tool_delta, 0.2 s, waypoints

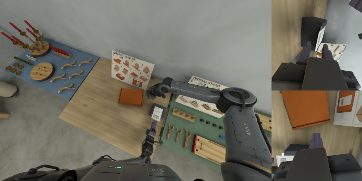R 104 764 254, -25 96 16, 15 -13 98, 0. L 162 836 23, 37 29 88, 11 -96 27, 34. Base. Camera 920, 0 93 36, 100 0 0

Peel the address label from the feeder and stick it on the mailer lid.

R500500500 L499504515506500500500 B500500500
